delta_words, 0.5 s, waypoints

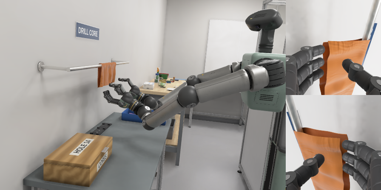R -138 211 1571, -89 -46 8, -45 89 5, 30, tips 0 -24 145, 23 23 147, 0 23 147, -23 23 147. L -168 221 1363, -86 -45 22, 44 -89 -12, 30, tips 0 24 145, 23 -23 147, 0 -23 146, -23 -23 146. Base. Camera 534, 1 17 98, 100 -7 0

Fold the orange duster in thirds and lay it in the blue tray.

R left 9 up 6 away 10 cw 3 open 1t500500500i500500500m500500500r500500500 L left 18 up 18 tipaway 0 open 1t500500500i500500501m500500500r500500500 B500500500
